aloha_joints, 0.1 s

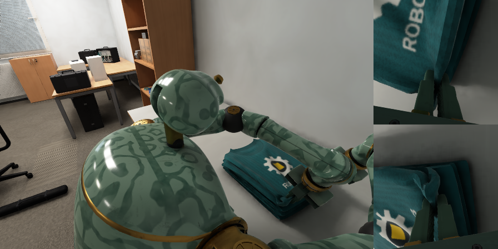R joints 90 19 -61 57 -122 102 0, 667 -91 85, 0 50 -87, 1 -87 -50, 7. L joints 115 -21 -104 61 143 -123 121, 481 -99 87, 3 35 -94, 0 -94 -35, 7. Torso joints 194. Base. Camera 11 -322 623, 38 79 -48, 88 -47 -9
[1.999, -0.371, -1.823, 1.058, 2.498, -2.139, 2.119, 0.06, 1.570, 0.338, -1.069, 0.994, -2.127, 1.788, 0.009, 0.06, 0.194, 0.000, 0.000, 0.000]

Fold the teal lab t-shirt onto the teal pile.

[1.982, -0.385, -1.824, 1.037, 2.480, -2.128, 2.109, 0.05, 1.557, 0.345, -1.068, 1.001, -2.126, 1.780, 0.007, 0.05, 0.194, 0.000, 0.000, 0.000]
